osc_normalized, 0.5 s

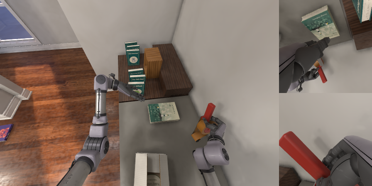R 428 -409 231, 82 11 -57, 19 -98 9, 15, tips 15 27 124, 21 58 125, 5 57 126, -12 43 55, -28 40 51. L 608 -9 335, 24 -93 27, 36 34 87, 33, tips 63 -100 76, 30 -142 98, 5 -153 103, -20 -144 98, -44 -122 85. Base. Head 0 58. Camera 229 0 837, 53 0 -85, 0 -100 0

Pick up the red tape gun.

[0.000, 0.000, 0.000, 0.000, 0.000, 0.000, 0.99, 0.000, 0.000, 0.000, 0.000, 0.000, 0.000, 0.000, 0.000, 0.000, 0.000, 0.000, 0.000, 0.000, 0.000, 0.000, 0.000, 0.000, 0.000, 0.000, 0.000, 0.000, -1.00, -0.368, 0.753, 0.136, -0.009, 0.045, 0.025, 0.000, 0.117, 0.013, 0.009, 0.055, 0.022, -0.006, -0.010, -0.010, 0.000, 0.000, 0.000, 0.000, 0.000]
